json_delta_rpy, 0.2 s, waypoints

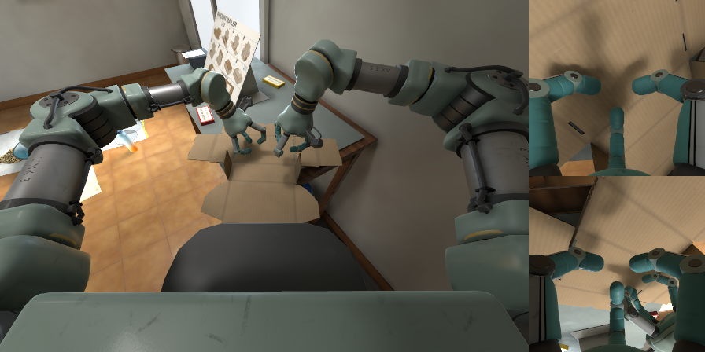R 485 -61 102, 2 21 -98, 5 98 21, 33, tips 0 -25 133, 21 12 132, -21 12 132. L 562 36 45, -2 -46 -89, -3 -89 46, 39, tips 0 27 133, 24 -14 133, -24 -14 133. Base. Head 0 54. Camera 100 0 494, 59 0 -81, 0 -100 0

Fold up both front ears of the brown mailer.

{"right": {"position": {"x": 47.6, "y": -31.0, "z": 2.7}, "rotation": {"roll": 0.0, "pitch": -2.4, "yaw": 0.0}, "grip": 0.27, "thumb": {"thumb_x": 0.0, "thumb_y": -2.5, "thumb_z": -0.8}, "index": {"index_x": 2.5, "index_y": 1.7, "index_z": 0.0}, "middle": {"middle_x": -2.5, "middle_y": 1.7, "middle_z": 0.0}}, "left": {"position": {"x": 32.3, "y": 32.6, "z": 18.3}, "rotation": {"roll": 2.8, "pitch": 2.2, "yaw": 14.6}, "thumb": {"thumb_x": 0.0, "thumb_y": 0.5, "thumb_z": 0.5}, "index": {"index_x": -0.2, "index_y": 0.2, "index_z": -0.1}, "middle": {"middle_x": 0.2, "middle_y": 0.2, "middle_z": -0.1}}, "head": {"pan": -0.2, "tilt": -0.1}}
